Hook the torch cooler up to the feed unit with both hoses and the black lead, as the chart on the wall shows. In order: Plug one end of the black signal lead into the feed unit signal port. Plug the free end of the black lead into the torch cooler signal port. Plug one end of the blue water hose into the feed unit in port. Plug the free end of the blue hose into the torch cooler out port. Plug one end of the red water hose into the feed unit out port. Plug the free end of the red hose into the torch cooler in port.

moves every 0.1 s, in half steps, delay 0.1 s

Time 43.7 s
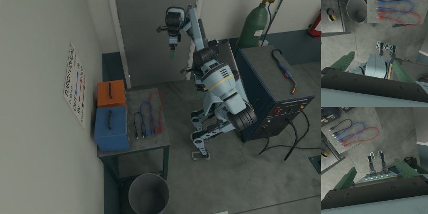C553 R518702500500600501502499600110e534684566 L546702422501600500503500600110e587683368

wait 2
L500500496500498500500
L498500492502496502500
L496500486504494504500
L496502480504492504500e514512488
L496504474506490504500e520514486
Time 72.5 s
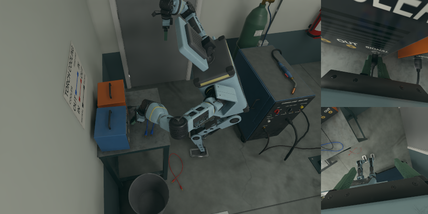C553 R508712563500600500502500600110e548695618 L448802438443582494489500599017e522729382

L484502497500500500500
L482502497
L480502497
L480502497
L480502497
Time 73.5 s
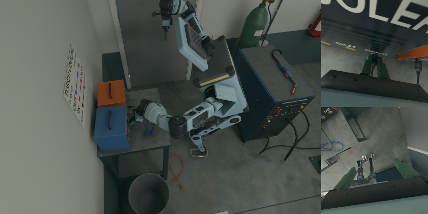C553 R508712563500600500502500600110e548695618 L447802437444583494490501599017e521729382

hold
hold
L500502500502500502500
L502504500
hold
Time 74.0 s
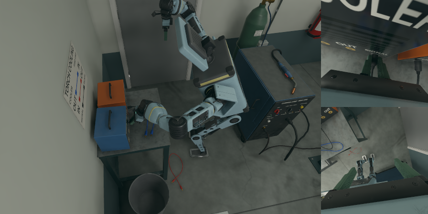C553 R508712563500600500502500600110e548695618 L447802437443582494490500599017e522730382

hold
hold
L502502500500500500515
L502502500500500500513
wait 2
L508492502500498498500
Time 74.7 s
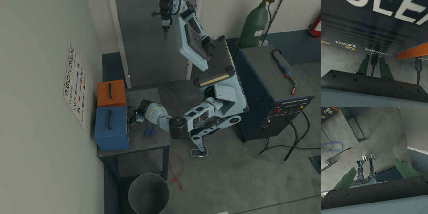C553 R508712563500600500502500600110e548695618 L447802437443582494490500599030e522730382

L520480503498496500500
L530470501498490500500
L540464499500484500500
L548462496500472500503
L552468490500460500500
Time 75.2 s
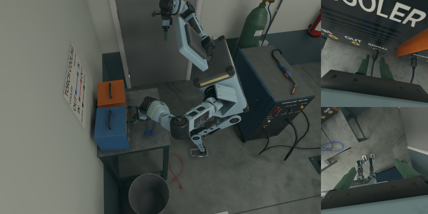C553 R508712563500600500502500600110e548695618 L454795437444582488480500598030e524726380

L544478487500454500495e494482512
L532490485500452498500e485484522
L524496487500450498500e479490527
L520498487500450500500e479494527
L520500487500450500500
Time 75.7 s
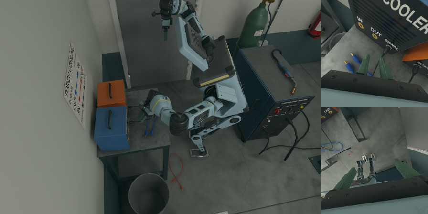C553 R508712563500600500502500600110e548695618 L464791434455582465440500580028e520723386

L518498487500450500500
L518500487500452500500
L518502489500452500500
L520506489500452498500
L518508491500454498500
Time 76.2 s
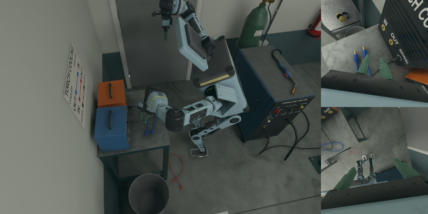C553 R508712563500600500502500600110e548695618 L469791430475582448410500544028e516724392

L518522491500458500503
L520546491500466500500
L518554491500474500495e490526508
L512544494500482500500e492518508
L508526498500490500500
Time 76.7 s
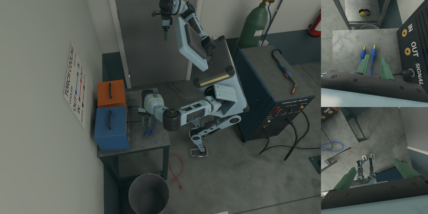C553 R508712563500600500502500600110e548695618 L474800427494582443401500512026e513730394

L504510500
hold
L500500500500500500500
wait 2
L494514490500504500500
L491528480500506500500
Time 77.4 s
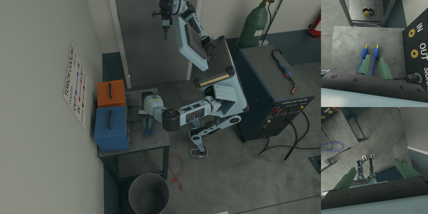C553 R508712563500600500502500600110e548695618 L475803427495582443400500509026e513731394

L493532474500504500500
L495530476
L497526480
L498522486
L498512490
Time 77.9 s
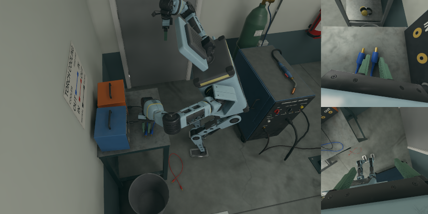C553 R508712563500600500502500600110e548695618 L473811421494582443401501511026e514735391

L500504496
hold
L500500500500500500474
hold
hold
